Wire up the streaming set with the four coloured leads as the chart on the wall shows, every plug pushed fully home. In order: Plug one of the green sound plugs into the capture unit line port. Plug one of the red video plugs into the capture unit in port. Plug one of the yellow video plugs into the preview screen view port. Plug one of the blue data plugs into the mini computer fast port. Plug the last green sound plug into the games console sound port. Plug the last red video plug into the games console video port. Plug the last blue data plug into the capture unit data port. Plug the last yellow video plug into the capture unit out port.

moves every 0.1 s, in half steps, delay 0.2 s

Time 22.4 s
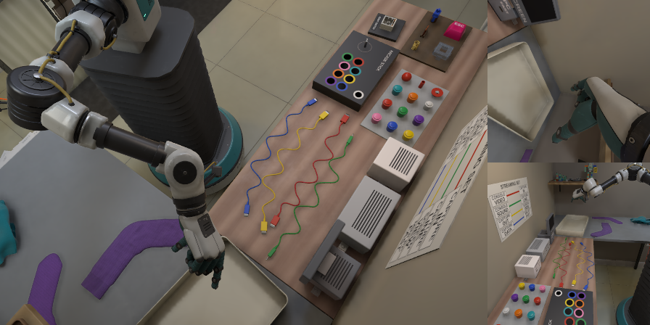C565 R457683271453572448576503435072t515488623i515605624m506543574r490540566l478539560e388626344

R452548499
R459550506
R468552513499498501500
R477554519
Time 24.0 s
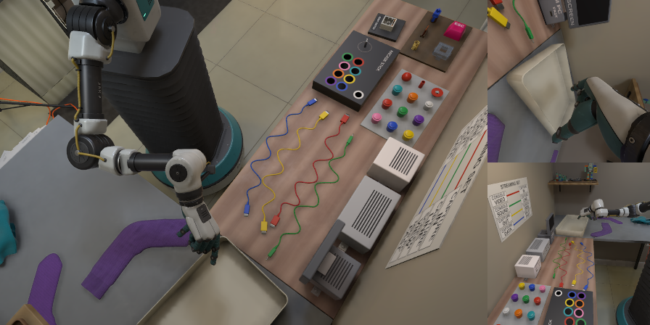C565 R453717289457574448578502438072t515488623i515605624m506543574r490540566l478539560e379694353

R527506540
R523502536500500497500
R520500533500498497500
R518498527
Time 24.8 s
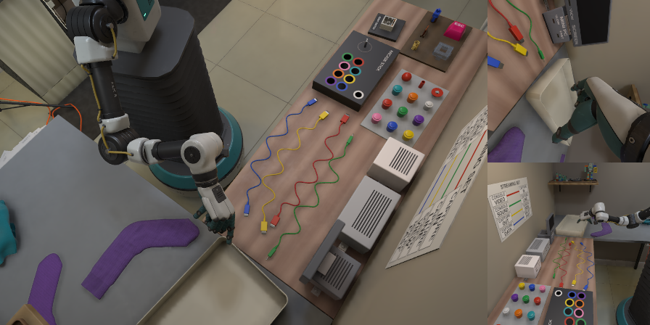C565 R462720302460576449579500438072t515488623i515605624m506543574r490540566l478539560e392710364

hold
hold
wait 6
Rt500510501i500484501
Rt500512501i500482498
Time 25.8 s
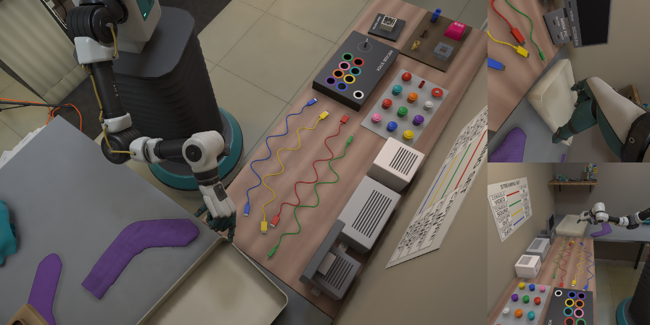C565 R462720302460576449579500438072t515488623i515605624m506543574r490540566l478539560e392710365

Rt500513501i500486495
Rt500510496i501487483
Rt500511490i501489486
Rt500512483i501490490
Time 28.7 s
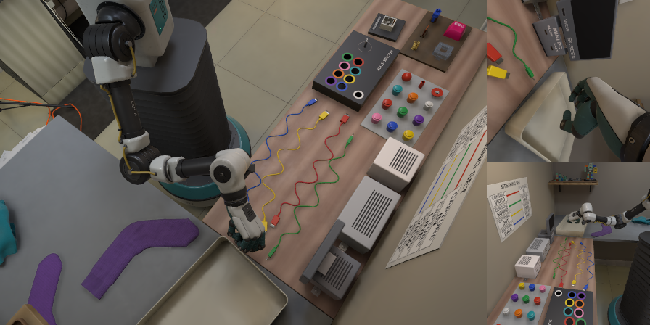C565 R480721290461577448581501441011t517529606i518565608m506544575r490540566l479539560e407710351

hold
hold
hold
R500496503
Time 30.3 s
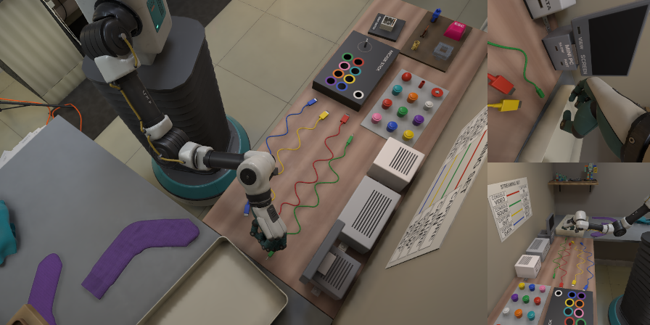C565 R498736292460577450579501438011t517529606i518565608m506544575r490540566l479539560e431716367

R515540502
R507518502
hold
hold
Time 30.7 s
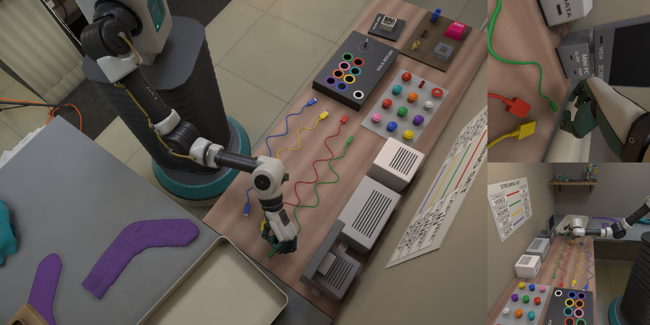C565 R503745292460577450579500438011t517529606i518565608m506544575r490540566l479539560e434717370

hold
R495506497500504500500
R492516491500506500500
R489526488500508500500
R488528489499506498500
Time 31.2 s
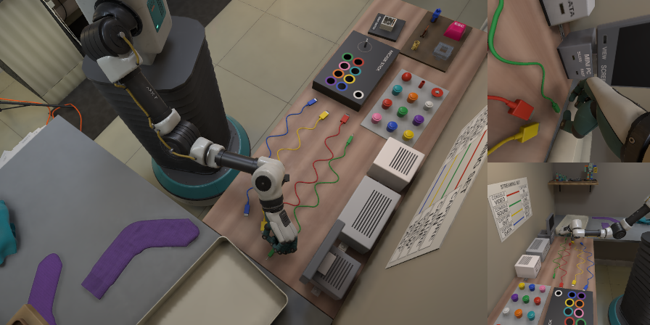C565 R502747291460577450578500437011t517529606i518565608m506544575r490540566l479539560e434717370

R491526492
R495522497500502500500
R497518500
R497518503
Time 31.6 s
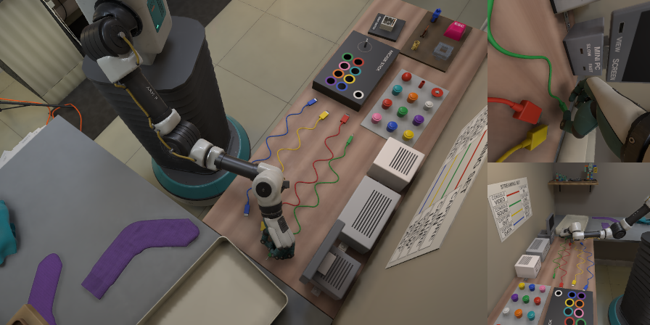C565 R501753289458577452576500434011t517529606i518565608m506544575r490540566l479539560e435716370

hold
R498502501
R498500501
Rt500505500i500496500
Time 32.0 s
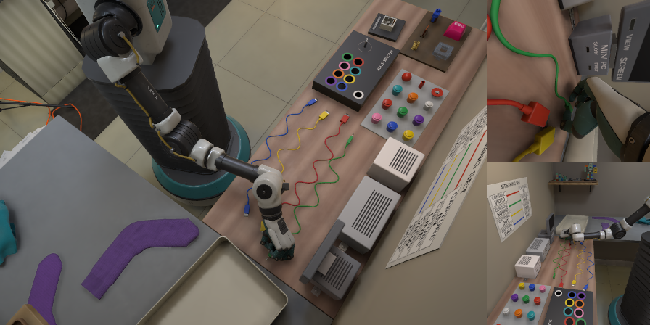C565 R500755289458577452575500434011t517529606i518565607m506544575r490540566l479539560e435716370

hold
Rt501504500i501496500
Ri501496500
Ri501496500
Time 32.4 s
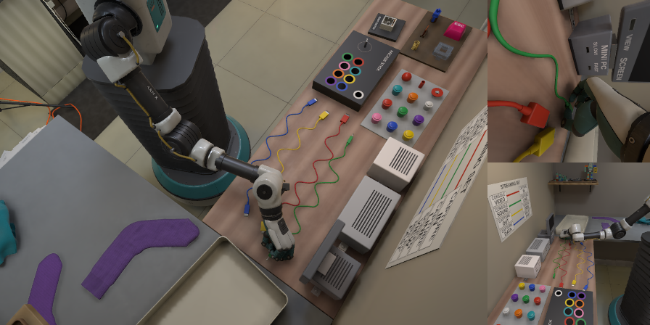C565 R501755289458577452575500434005t517533606i518563607m506544574r490540566l479539560e435716370

Rt500497500i500496500
Ri500496501
Ri500496501
Ri500496501
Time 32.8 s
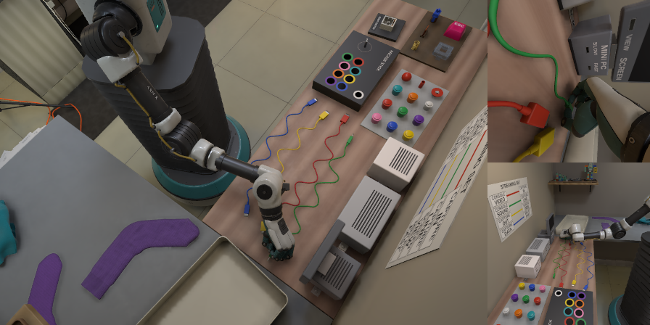C565 R501755289458577452575500434004t517532606i518559607m506544574r490540566l479539560e435716370

Rt500499500i500495500
Ri501495500
Ri501495500
Rt501504499i501498498m500500499r500500499l500500499
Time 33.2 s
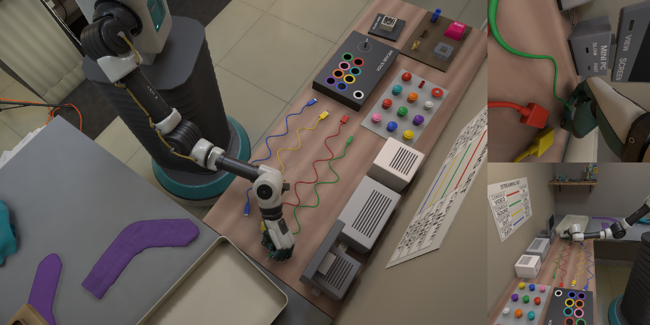C565 R501755289458577452575500434004t517530606i519555608m506544574r490540566l479539560e435716370

Rt501508497i501495496m500500497r500500497l500500497
Rt501510496i501493495l501500497
Rm500500497r500500497
Rm500500497r500500497l501501497
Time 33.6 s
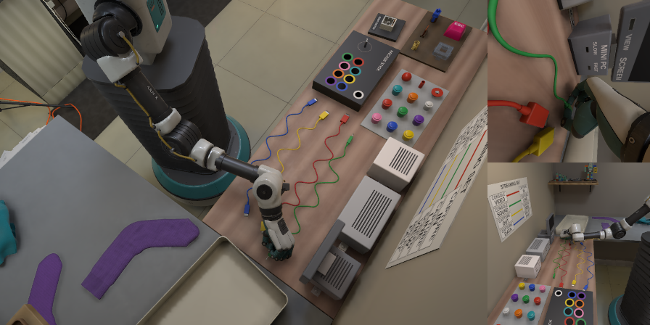C565 R501755289458577452575500434001t518533606i519555608m506544572r490540564l479539557e435716370

Rm500500497r500500497
Rm500500497r500500497l500500498
Rm500500497r500500497l500500498
hold
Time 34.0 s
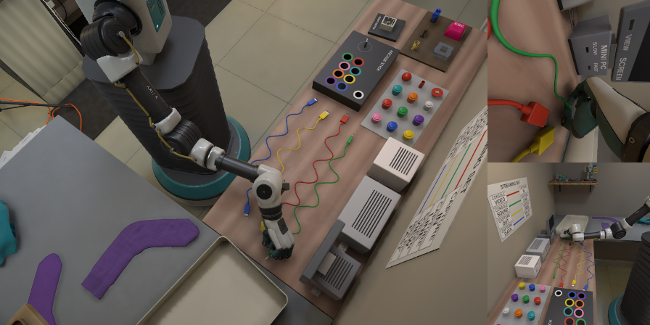C565 R501755289458577452575500434001t518534606i519556608m506544568r490540560l479539554e435716370

R497498503t500508495i502489493m500500497r500501498l500501498
R497486503t501513492i503485490m500500497
R500468506500498500500t501513492i502484489r500501498
R506446513498492501500t501515492i500482489m500501498l500501499
R517428522500484500500t501511494i501485491r499501498
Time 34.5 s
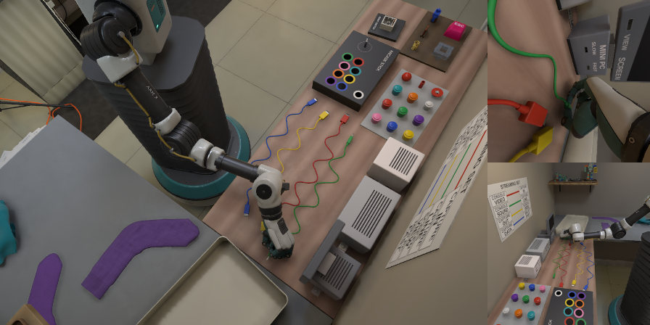C565 R500754289458577452575500434000t518534606i521555608m506544564r490541558l479540552e435716370

R527426537500474500500t501506497i501489494l500501499
R538434547500464500500i501490494r499501499l500501499
R545444554500458500500r500502499
R546448556500458500500
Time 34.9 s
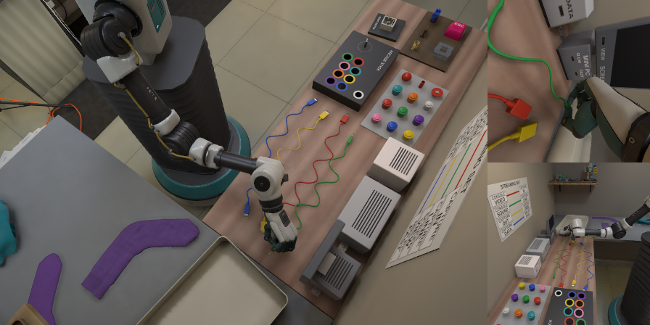C565 R505742293465577447583500445001t517534607i518555609m506545563r490542556l478542551e433717370

R546456556500458500500
R544464557503458500500
R544476557503458500500
R546482556502456499500
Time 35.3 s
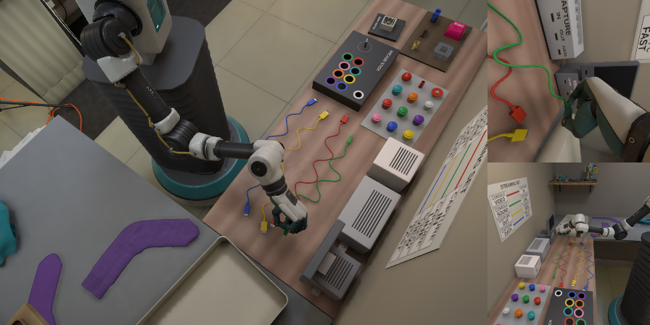C565 R515733304481577439595500470001t517534607i518555609m506545563r490543555l478542550e434719373

R545492554500456500500
R545494554500458500500t501507496i502489493
R543496555502458499500i502490493
R545494554502458499500i501489493
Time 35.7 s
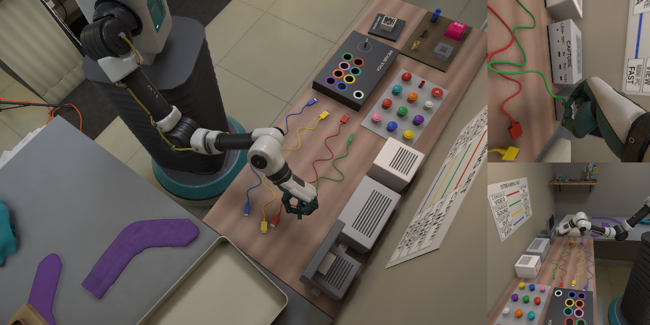C565 R524731314499577436600501499001t517534607i519555609m506545563r490543555l478542550e435719376

R545498554502456499500t501509495i500488492
R545498554502456499500t501508496i502489493
R545500554502456499500t502509495i503488492
R545502551500458500500t502511494i500487491
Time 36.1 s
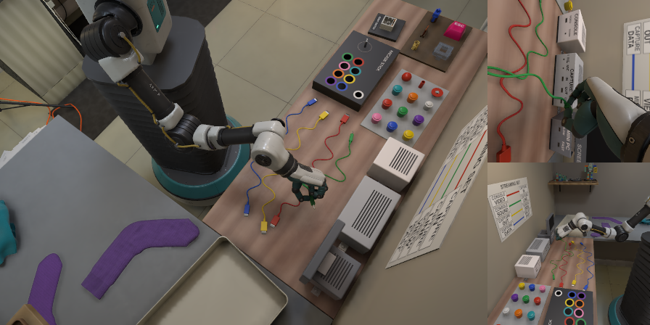C565 R534731324517578439596500528001t517534607i520555609m506545563r490543555l478542550e437719378

R546506550501458502500t502513493i499486490
R548510551501458502500t502515491i503484488
R549512550502456499500t501513493i503485490
R548514549502456499500t502515491i503484488
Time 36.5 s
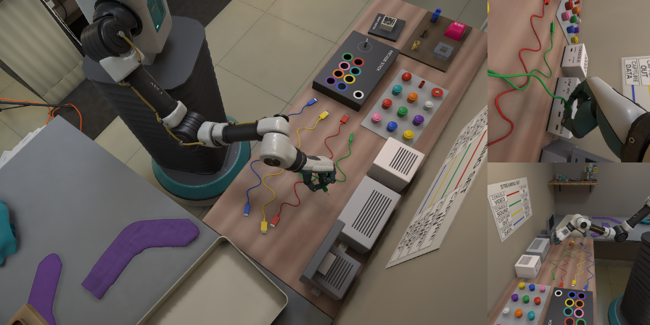C565 R544732334533578447584501554001t518534607i519555609m506545563r490543555l478542550e442716379

R544514544502462499500t502516490i503483487
R537512539500466500500
R528510532500474500500t502514492i503484489
R518504521500482500500t501510495i502488492
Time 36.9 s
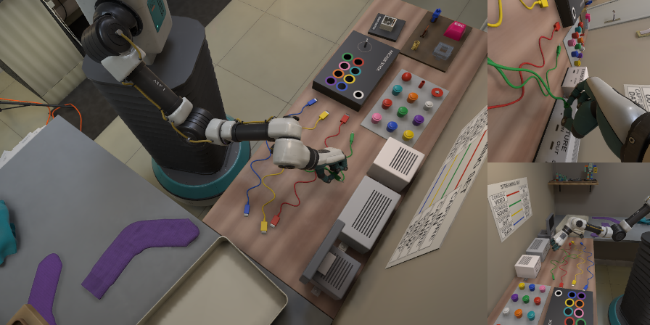C565 R553736342545578457569500573001t518534607i519555609m506545563r490543555l478542550e447713379

R508502512t501507496i502491494
hold
hold
R498496501502500499500i499491494
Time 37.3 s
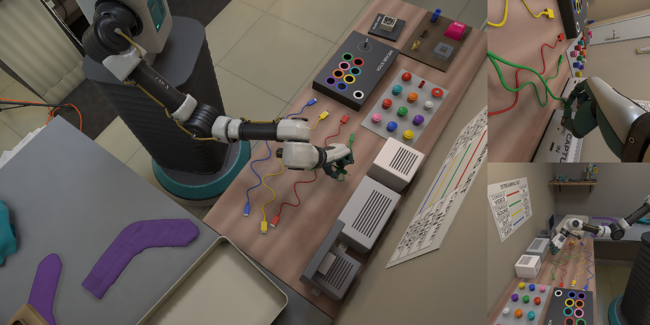C565 R557738347551578464558500581001t518534607i521555609m506545563r490543555l478542550e452710379

hold
R498496501500500500500
hold
hold
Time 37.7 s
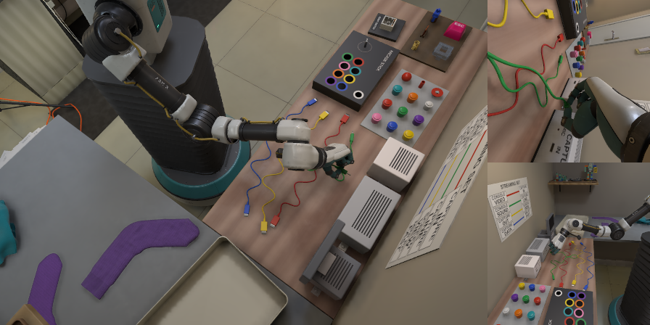C565 R557738347551578464558499581002t518534607i519555609m506545563r490543555l478542550e451710379

hold
hold
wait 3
R504510499
R509522495500498500500
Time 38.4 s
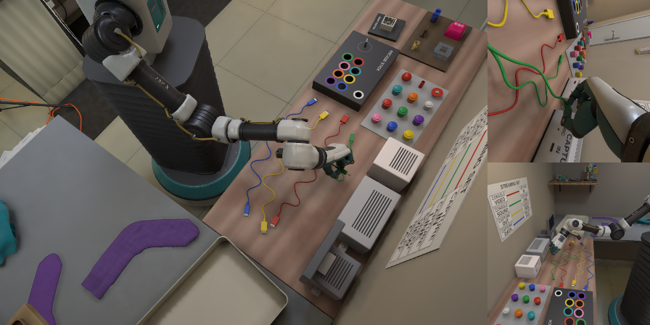C565 R557738347551578464558500581002t518534607i519555609m506545563r490543555l478542550e452710379

R516534491502498499500
R519534489502498499500
R519528489502498499500
R518514490t500508496i502489494
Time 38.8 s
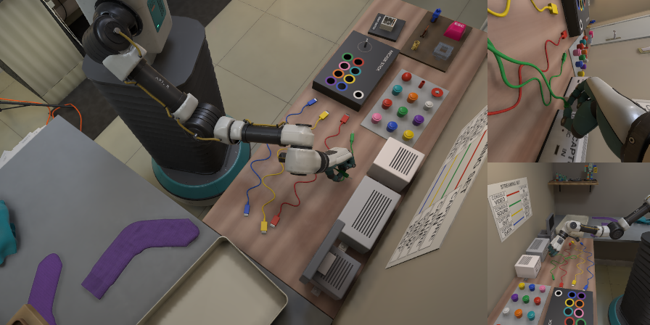C565 R560744345551579465557499582002t518534607i519555609m506545563r490543555l478542550e454707378

R510504494t500507496i502490494
hold
hold
hold
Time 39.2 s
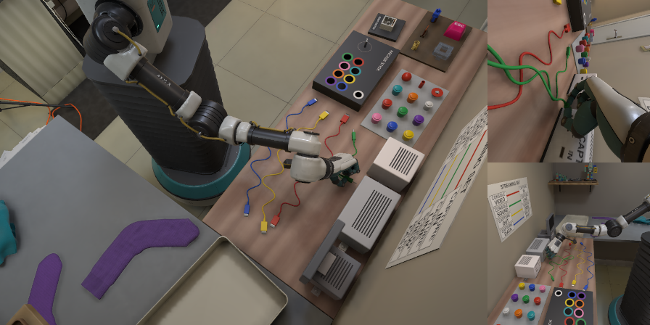C565 R563747343552579466557498582001t518534607i519555609m506545563r490543555l478542550e457704378

hold
hold
hold
hold
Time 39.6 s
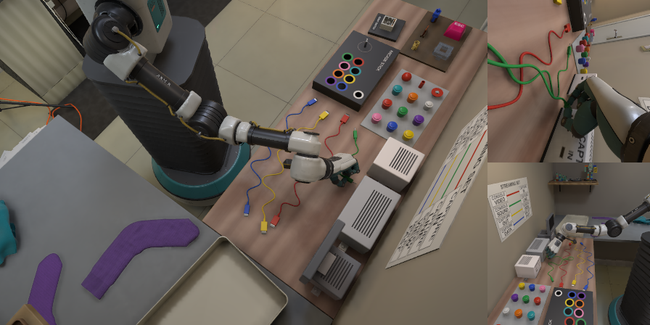C565 R563747343552578466557498582002t518534607i519555609m506545563r490543555l478542550e457704378

hold
hold
R503494500
R507494496
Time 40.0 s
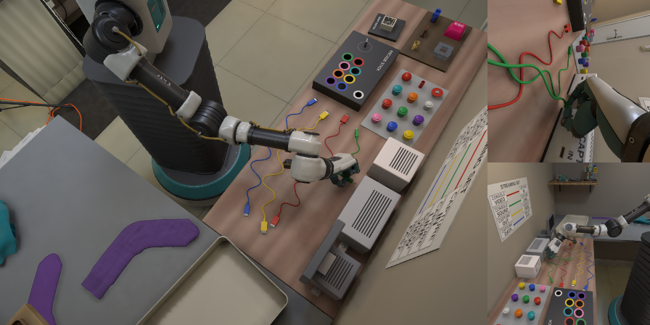C565 R563747343552578466557498582002t518534607i519555609m506545563r490543555l478542550e457704378

R510494494
R509498495
R506496495499500498500
R505496496
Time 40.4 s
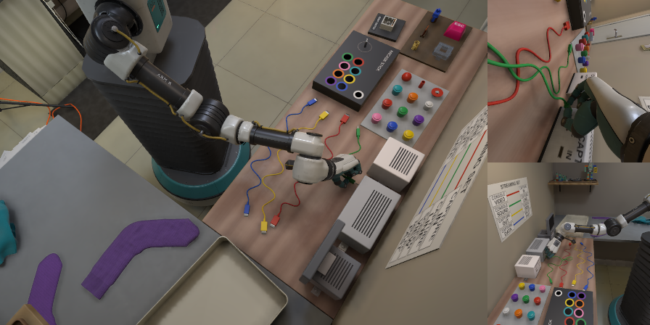C565 R565747342552579466557498582002t518534607i519555609m506545563r490543555l478542550e460701377

Rt499509495i502489493
Rt499510494i503487491
R503494500t499512493i502486490
Rt500514492i501485489
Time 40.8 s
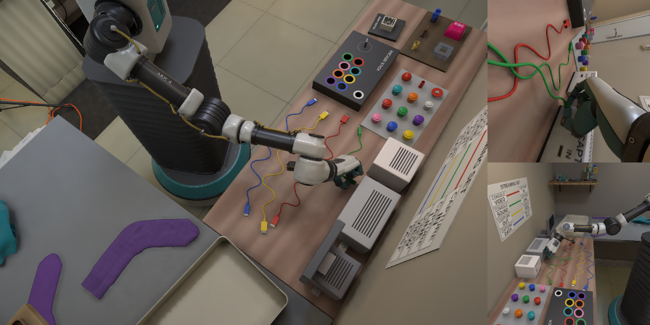C565 R565747341552578466557498582001t518534607i521555608m506545563r490543555l478542550e460699377

Rt501515491i504483488
Rt501516490
Ri504482487
Ri504483488
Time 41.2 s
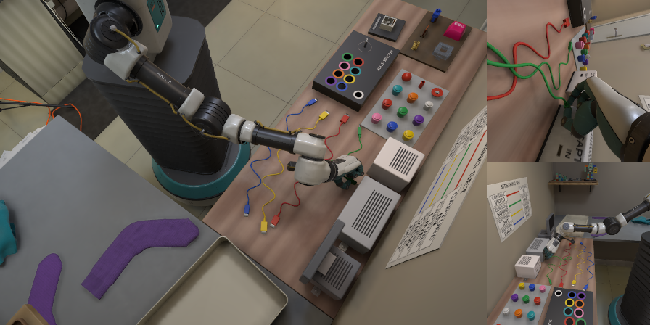C565 R566747341552578466557498582002t518534607i519555608m506545563r490543555l478542550e461699377

R498496501499500498500
R502496499496500495500
R503496497495500494500
R505494496495498494500
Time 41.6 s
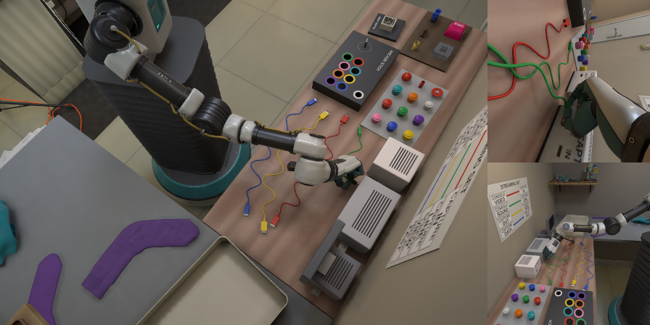C565 R566747341553578465557498582002t518534607i519555608m506545563r490543555l478542550e461699377

R505494496496498495500
R506494495496500495500
R506494495496500495500
R506494495496500495500
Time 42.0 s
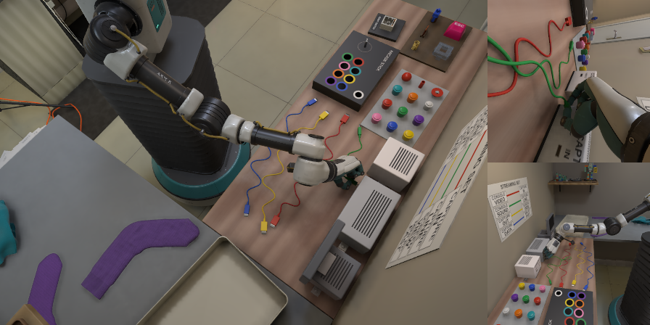C565 R567747341555575464556499583001t519534607i519555608m506545563r490543555l478542550e460700377

R508494493498500494500
R509494492496500493500
R509494492495500494500
R508494493496500495500t498516491
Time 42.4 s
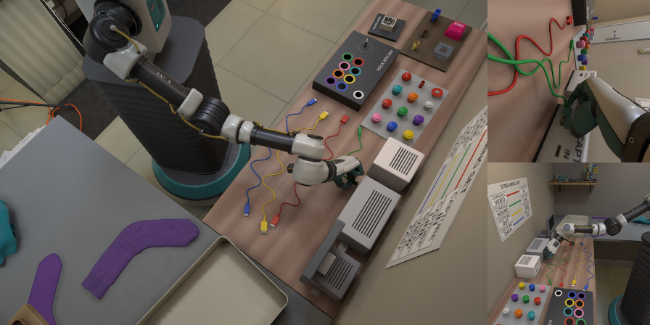C565 R567746341557573463556499583001t520534606i519555608m506545563r490543555l478542550e460700377

R509494492496500495500
R511494491496500495500
R512494489495500494500t500517491i504483489
R511496491496500495500
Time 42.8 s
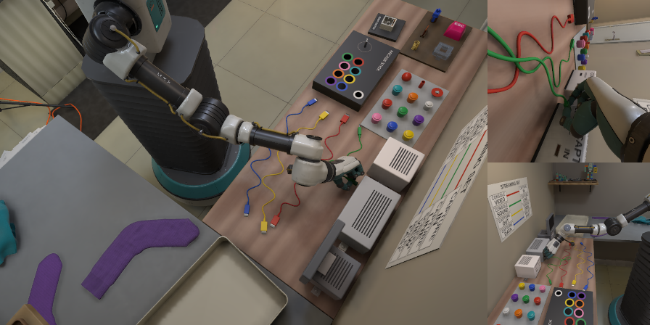C565 R568746340560570461555499583002t520534606i519555608m506545563r490543555l478542550e460700377

R508494493496500495500
R506494495496500495500
R506494495496500495500
R506494495498500494500
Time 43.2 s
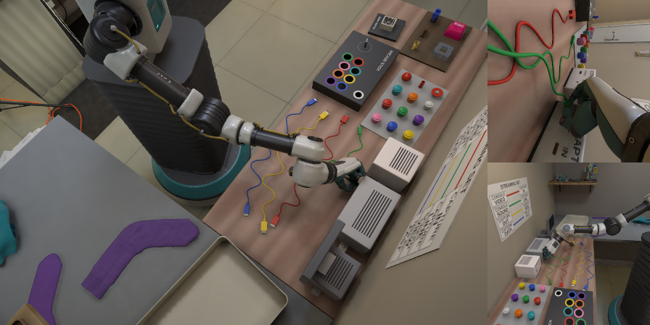C565 R569746339561568460555499583001t521533607i519555608m506545563r490543555l478542550e460700377

R508494493496500493500
R509494492
R509494492496500495500
hold
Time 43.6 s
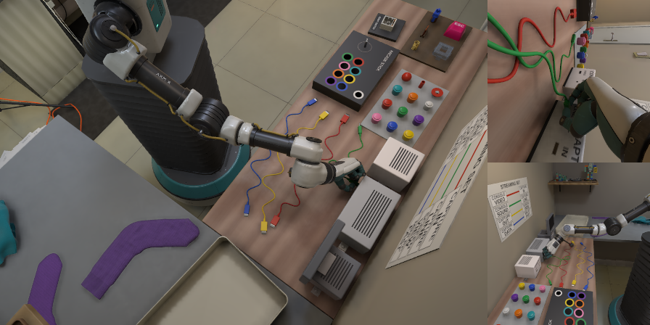C565 R569746339564565459555499584001t521533606i519555608m506545563r490543555l478542550e459701377

hold
R500496497t499513493i503487492
R493496501t499505498i501495498
R491496502t500499500i500501500
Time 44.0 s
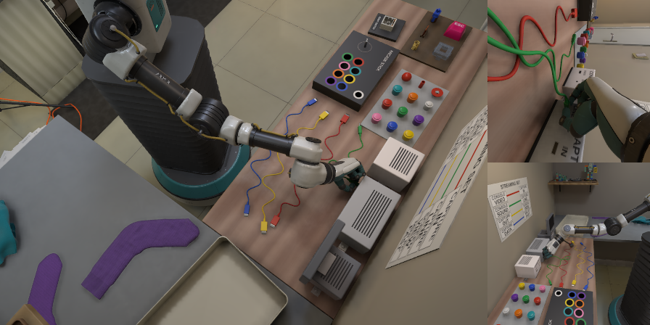C565 R569746339565564459555499584001t521534606i519555608m506545563r490543555l478542550e459701377

R493494504t501496501i500503500
R493484504t500494500i499505499
R490472506t500496500
R488456508t499501500i499504500m500500501r500499501l500500501
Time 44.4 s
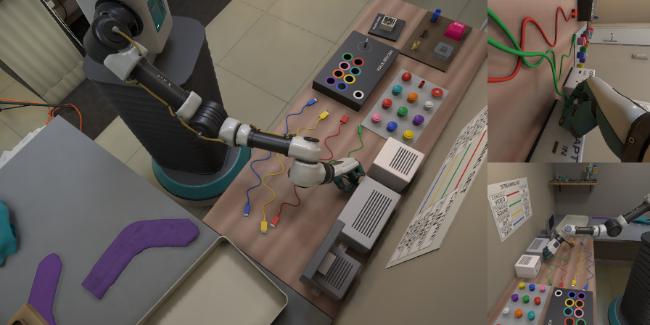C565 R569745339565564458555499584007t522530607i518558608m506545563r490543555l478542550e457704377

R486450512t498503500m500499505r500498504l500498504
R489450509t498502500m500500506r500497505l501498506
R491460508t498501500i500501500m500500506r500498506l500499503
R494476505t498501500m500500506r500499503l501498503
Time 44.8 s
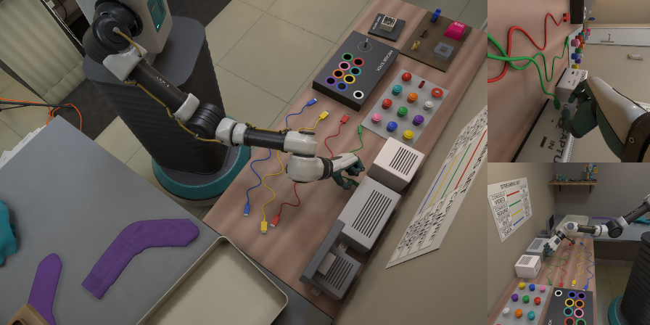C565 R566737340565564458555499584008t520531607i518562608m506544567r490541559l478540554e454707377

Rm500499504r500500502l501498503
Rm500499503r500500502l501499503
Rm500500502r500500502
Rr500500502
R494494502500502500500t499493500i499507500r500500502l500500501
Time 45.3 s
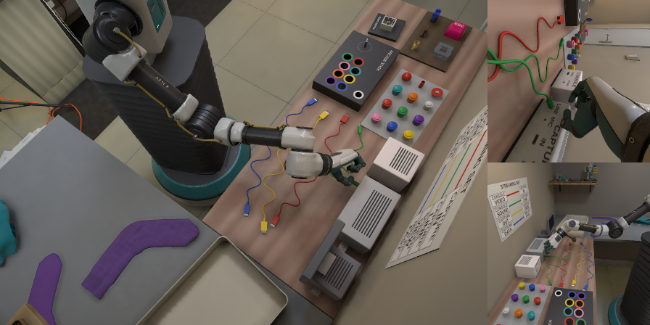C565 R566735341565564458555499584007t518532607i518563608m506543573r490540564l479538558e454707377

R484492500500508500500
R467490499501518502500
R450488501503526500500
R438486499504534502500
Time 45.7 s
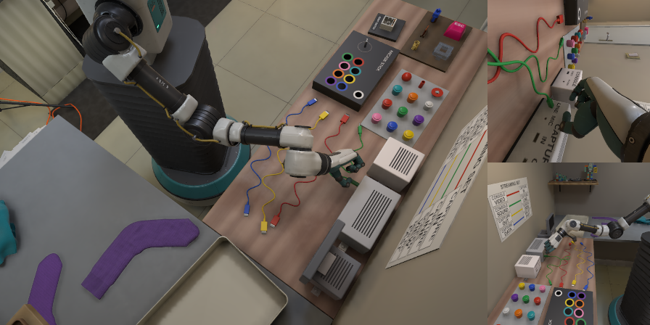C565 R564734340563564456558499582016t517526607i517569608m506544574r490540566l479539559e453708377

R431486494506538500500
R433486490506542500500
R436490487504544502500
R440490483504544502500
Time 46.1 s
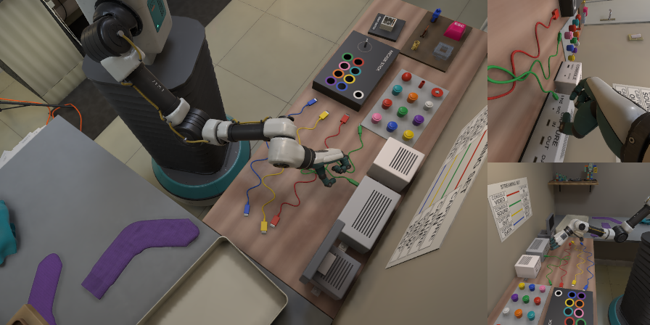C565 R550732338550567444577497564017t517525607i517570608m506544574r490540566l479539559e441719381

R442492479504544502500
R446492475504544502500
R451496474505544503500
R454496471507544502500
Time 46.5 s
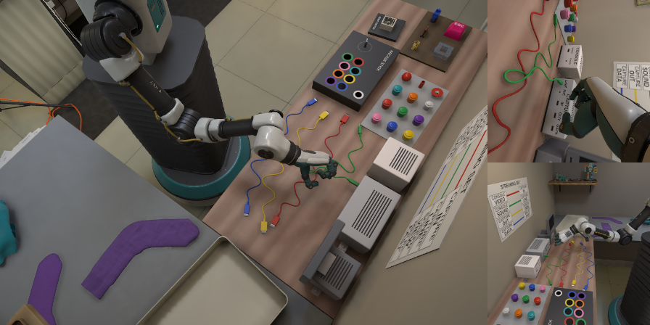C565 R538731334530569434592496539017t517525607i517570608m506544574r490540566l479539559e435723385

R454498471506544500500
R452498470504542502500
R452502470504542502500
R451508471504544502500
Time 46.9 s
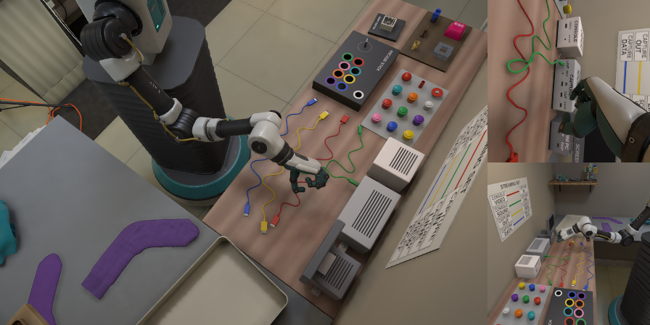C565 R529732327510572431599496510017t517525607i517570608m506544574r490540566l479539559e433724386

R449518472504544502500
R448526474505544503500
R447534472505544503500
R449536475504540502500
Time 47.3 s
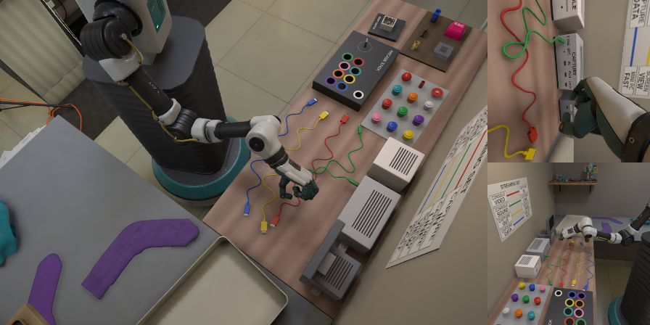C565 R520734322492574433599497485017t517525607i517570608m506544574r490540566l479539559e432725386

R452538478504536502500
R460532485504530502500
R471524488501522502500
R482512495501514502500
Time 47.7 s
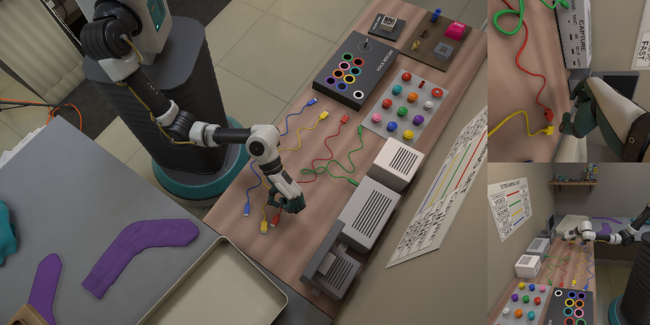C565 R508743317473577442590499457017t517525607i517570608m506544574r490540566l479539559e429725385

R492504499
hold
hold
hold
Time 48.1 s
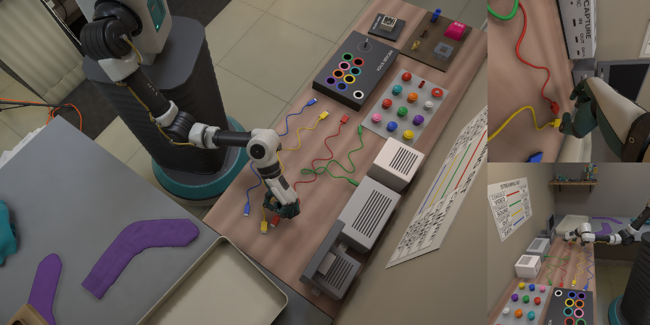C565 R506745316469577444588500452017t517525607i517570608m506544574r490540566l479539559e429725385

hold
R501496502
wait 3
R495506497499502498500
R491518492499504498500
R488528489500506500500
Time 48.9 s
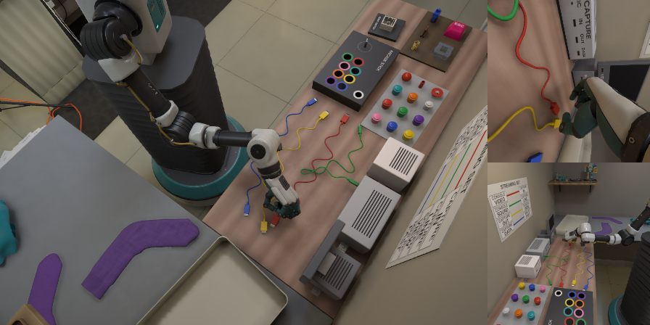C565 R506745316469577444588500452017t517525607i517570608m506544574r490540566l479539559e429725385

R491530489500506500500
R493528492500506500500
R495526497
R496520498
